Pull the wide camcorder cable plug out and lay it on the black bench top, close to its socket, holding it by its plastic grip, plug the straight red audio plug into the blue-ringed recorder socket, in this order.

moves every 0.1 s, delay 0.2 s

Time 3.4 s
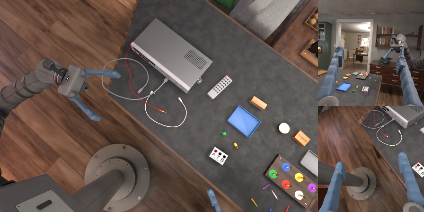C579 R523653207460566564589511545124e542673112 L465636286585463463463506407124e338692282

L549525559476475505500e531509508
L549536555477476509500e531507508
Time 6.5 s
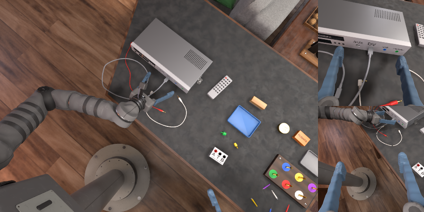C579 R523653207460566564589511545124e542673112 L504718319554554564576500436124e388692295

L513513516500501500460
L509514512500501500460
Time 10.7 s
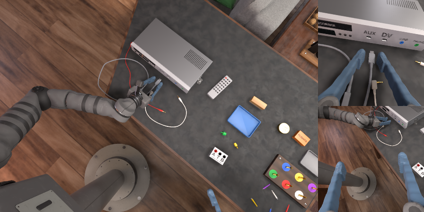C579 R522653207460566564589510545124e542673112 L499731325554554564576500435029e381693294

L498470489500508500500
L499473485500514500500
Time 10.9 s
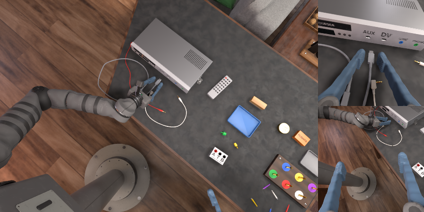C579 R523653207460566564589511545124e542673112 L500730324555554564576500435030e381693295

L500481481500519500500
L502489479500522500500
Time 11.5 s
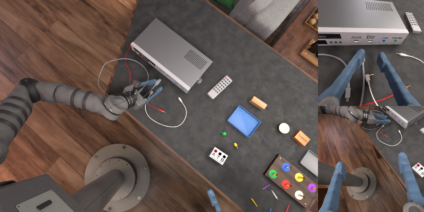C579 R523653207460566564589511545124e542673112 L500721316570554547555500417030e372683302

L502501478499524500500
L502500479499524500500
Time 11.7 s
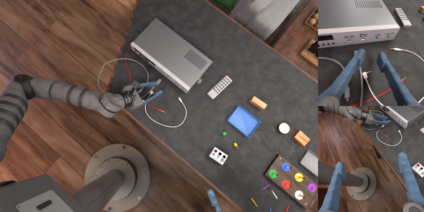C579 R523653207460566564589511545124e542673112 L500721312575554537544501410030e369679305

L502501479500524500500
L502500479500524500500
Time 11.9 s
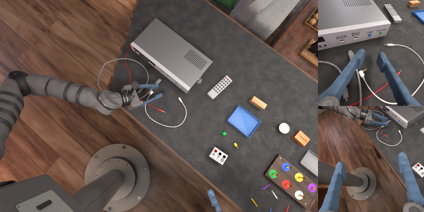C579 R523653207460566564589511545124e542673112 L501721308579555527532500405030e367675307

L502500479500524500500
L501500479499524500500
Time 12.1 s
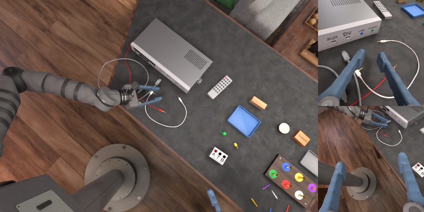C579 R523653207460566564589511545124e542673112 L501721305582555516519500402030e366671309

L501501478499524500500
L502500478499524500500e529436522
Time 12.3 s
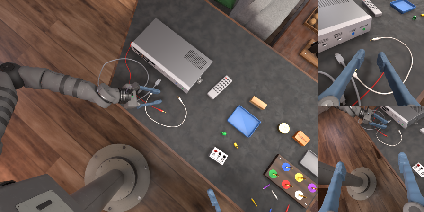C579 R523653207460566564589511545124e542673112 L502721301584555505506501400030e367665312

L502500478499524500500
L501500481500524500500
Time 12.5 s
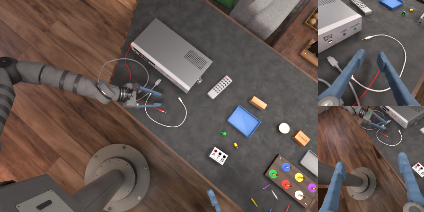C579 R523653207460566564589511545124e542673112 L502722298584554494493500400030e370657315

L499501483501523501500e563418508
L498500488501519501500e554436501
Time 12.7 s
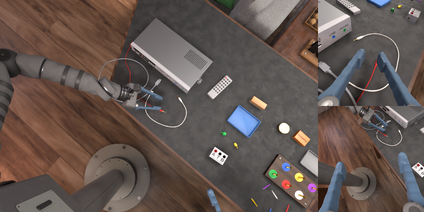C579 R523653207460566564589511545124e542673112 L503721293583554482479500402030e378645318

L497500493500513502500e536460498
Le519480498
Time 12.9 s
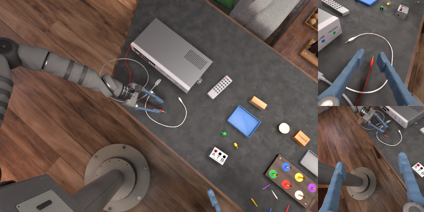C579 R523653207460566564589511545124e542673112 L503722291580553473467500405030e387633319

L499501499500503501500
hold
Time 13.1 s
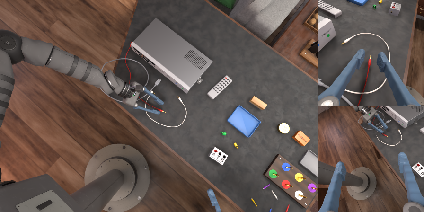C579 R523653207460566564589511545124e542673112 L502721290578554467461500408030e391629319

hold
L505510498500500500488
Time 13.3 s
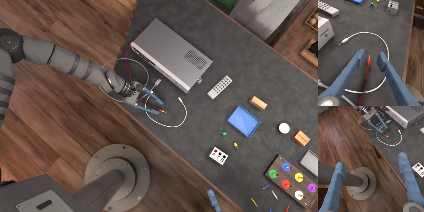C579 R523653207460566564589511545124e542673112 L502722290577554466460500409030e391629318

L509519497
L510524497500501500500e509525498
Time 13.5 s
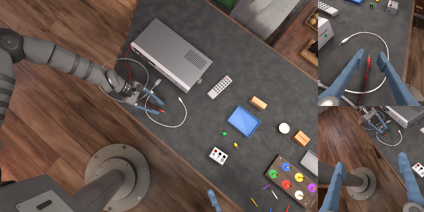C579 R523653207460566564589511545124e542673112 L502722289577554466459500409030e392629318

L507523498e505525498
L504518499e501522498
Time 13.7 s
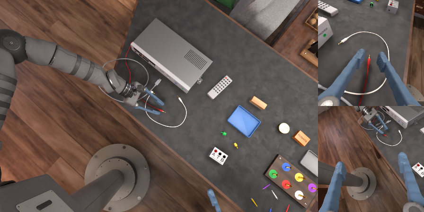C579 R523653207460566564589511545124e542673112 L503724289577554466459500409030e393631318

L502514499
L501509500
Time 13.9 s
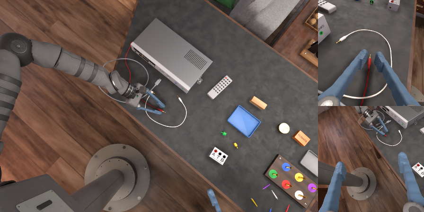C579 R523653207460566564589511545124e542673112 L505729289576554465458500409018e394637318

hold
hold
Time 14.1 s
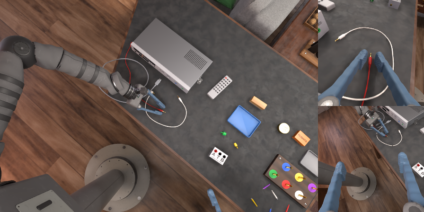C579 R523653207460566564589511545124e542673112 L505731288576554465458500409018e394639318

hold
L500503500500500500491
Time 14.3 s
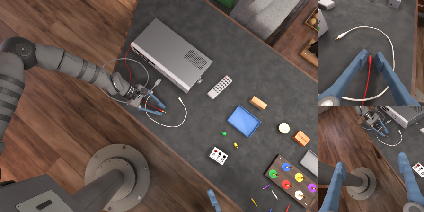C579 R523653207460566564589511545124e542673112 L505731288577554465458500409018e394639318

L500503500500500501491
L500503500500500501491
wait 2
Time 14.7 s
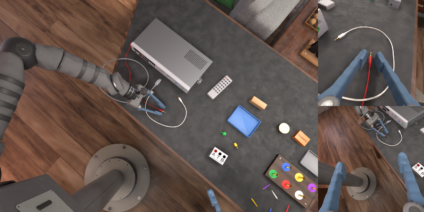C579 R523653207460566564589511545124e542673112 L505731288576554465458500409018e394639318

L499502499500500500492
hold
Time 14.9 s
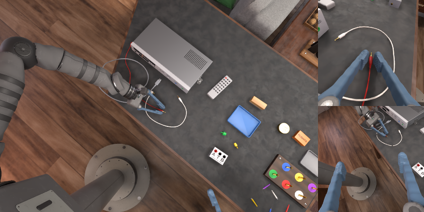C579 R523653207460566564589511545124e542673112 L505731289576554465459500409008e395639318

hold
L499498500
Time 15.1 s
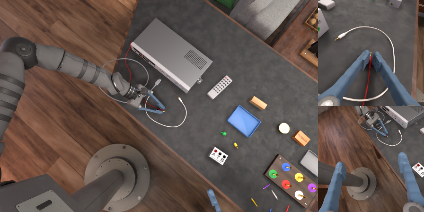C579 R523653207460566564589511545124e542673112 L505731289576554465459500409005e394639318

L499490500
L501484502500496500500
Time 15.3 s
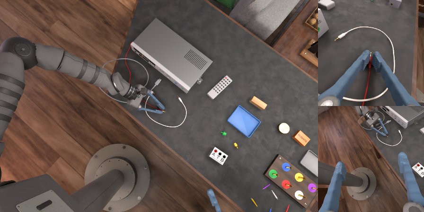C579 R523653207460566564589511545124e542673112 L505731289577554465459500409005e394639318

L504481507500489500500
L506485510500483500500
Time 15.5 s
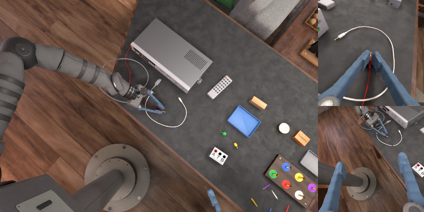C579 R523653207460566564589511545124e542673112 L505730289577554466459500409005e393638318

L506491514500479500500
L506496515500477500500
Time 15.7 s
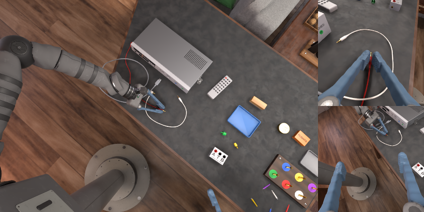C579 R523653207460566564589511545124e542673112 L506727289578555470464500407005e389640318

L506498518500476500500
L505499519500476500500
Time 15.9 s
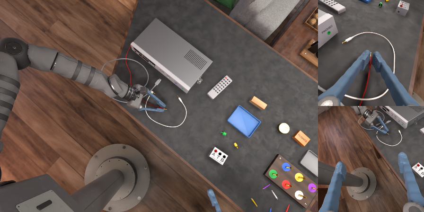C579 R523653207460566564589511545124e542673112 L507725291581555479475500403005e383648318

L505499520500476500500
L506499519500475499500
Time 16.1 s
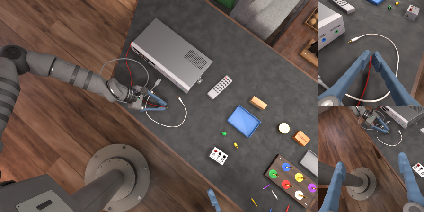C579 R523653207460566564589511545124e542673112 L508725294583555490488500401005e379657315

L506499518501475499500
L506499517501475499500
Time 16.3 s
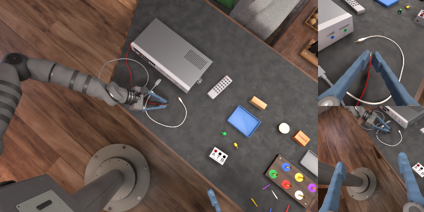C579 R523653207460566564589511545124e542673112 L509725297583556500501499400005e377665313

L506499517501476500500
L507499516500476500500e515534480
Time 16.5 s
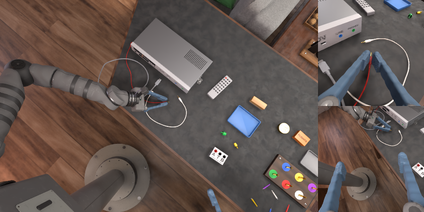C579 R523653207460566564589511545124e542673112 L510725300582555512514499401005e377671310

L506500516500476500500e519532480
L506500515500475500500
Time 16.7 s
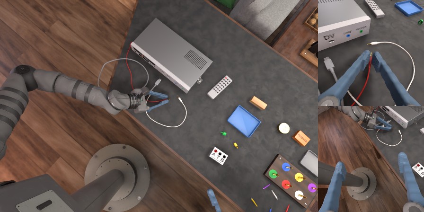C579 R523653207460566564589511545124e542673112 L511725303580555522527500404005e379676307

L505500515501476500500
L506500514501476500500
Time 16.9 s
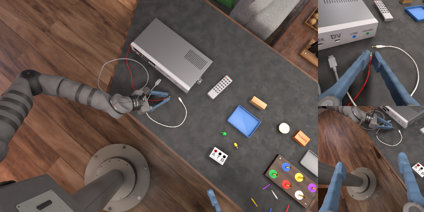C579 R523653207460566564589511545124e542673112 L512725305576556532539499408005e382681304

L506500515501476500500
L507500516500477500500
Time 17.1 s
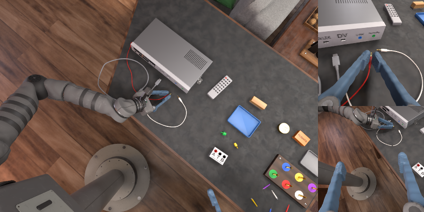C579 R523653207460566564589511545124e542673112 L512725308571556542551499414005e386685301

L509500517500478500500
L510501517500483500500
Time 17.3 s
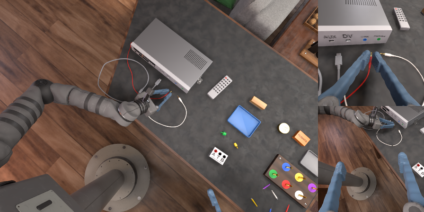C579 R523653207460566564589511545124e542673112 L513725310565555552562500422004e391689297

L510501515
L508501511
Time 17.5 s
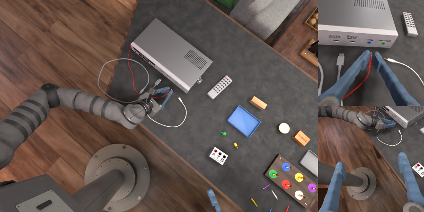C579 R523653207460566564589511545124e542673112 L515725313559556559571499430004e396691294

hold
L503500502
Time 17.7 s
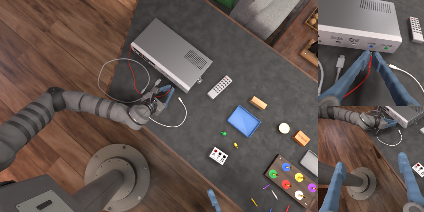C579 R523653207460566564589511545124e542673112 L516725315556556562575499433004e398691293

hold
hold
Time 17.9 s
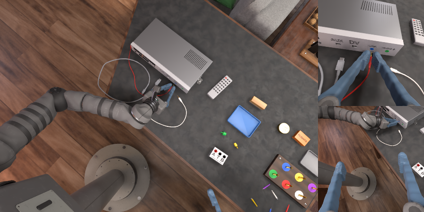C579 R523653207460566564589511545124e542673112 L517725317555556562575499434004e399691293

hold
L501500501500498501500
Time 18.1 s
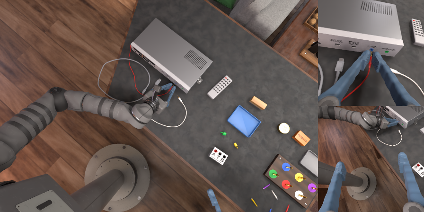C579 R523653207460566564589511545124e542673112 L517725317555556562575499434004e400691293

L503500503500497501500
L504500504
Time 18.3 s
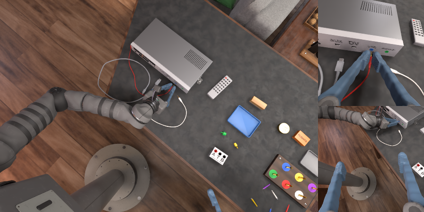C579 R523653207460566564589511545124e542673112 L517725317555556562575500434004e400691293

L504500504
L503500504
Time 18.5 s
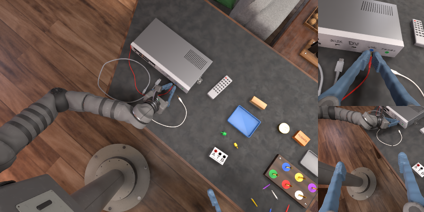C579 R523653207460566564589511545124e542673112 L518725317553556564577500436004e401691292

L503500503
L504500504
